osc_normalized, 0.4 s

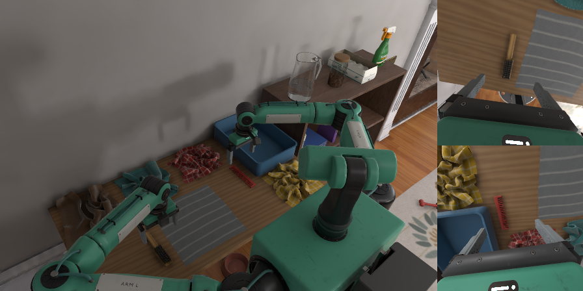R 601 -233 166, 1 1 -100, 0 100 1, 110. L 499 215 141, 0 -1 -100, -1 -100 1, 110. Base. Camera -157 535 1158, 57 -49 -66, -62 -78 4

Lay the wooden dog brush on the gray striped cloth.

[0.007, 0.001, -0.036, 0.000, 0.000, 0.000, -1.00, 0.013, 0.005, -0.043, 0.011, -0.001, 0.000, -0.85, 0.000, 0.000, 0.000]
